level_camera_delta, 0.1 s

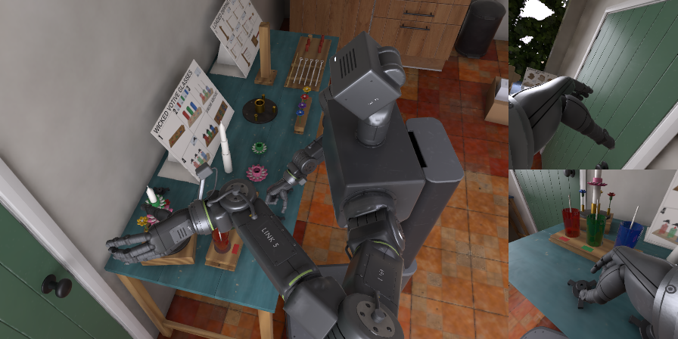R 19 1215 774, -4 81 -59, -100 0 6, 23, tips 13 15 105, 13 64 105, 5 37 62, -8 34 55, -18 33 50. L -253 616 367, -92 26 30, 36 21 91, 81, tips 13 10 103, 18 -89 104, 3 -89 105, -11 -90 102, -24 -88 86. Base. Camera 2066, -4 78 62, 100 5 0

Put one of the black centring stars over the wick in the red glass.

R499505497500500500501t500500500i500500500m500500500r500500500l500500500 L500500500500500500500
